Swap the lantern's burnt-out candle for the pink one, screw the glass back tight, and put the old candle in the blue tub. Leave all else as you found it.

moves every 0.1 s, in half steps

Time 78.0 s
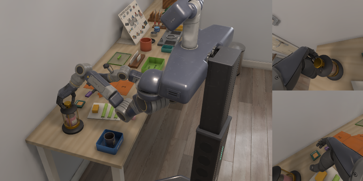C535 R423733580428561466457500590072t514503624i524590626m506591626r490540566l479539560e543730558 L399728536500600500597500523031t514473624i521426625m503429625r488434622l473432609e482713498

L501500502500610500500t505466486i500523494m501511497
L501500502502610499500t504474491i500518496m501509498
L502500503502610499500t504482494i499514497m501507498e464494479
L503500505500612500500t504486496i499511498m500506499
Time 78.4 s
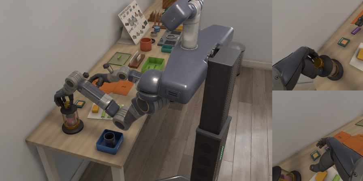C535 R423733580428561466457500590072t514503624i524590626m506591626r490540566l479539560e543730558 L398728535499600500577500436032t514474624i521427625m504429625r488434622l473432609e478716491

L503500505499612498500t504488497i499510498m500505499
L505500504501612497500t504485497i500510498
L506500503501610497500t504479495i500512498m501504499
L506500503501604497500t504474492i500513497m501505498
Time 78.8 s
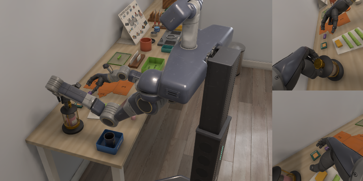C535 R423733580428561466457500590072t514503624i524590626m506591626r490540566l479539560e543730558 L398728535499600500504500400032t515477624i521428625m504431625r488434622l473432609e462706488

L508500502501596497500t502482496i500508498m500503499
L508500502499582498500t500496499i500502499m500501500
L508498502499554498500t500501500i500499500m500499500r500499500l500499500
L510498501499502498500t500502500i500497500m500497500r500497500l500497500
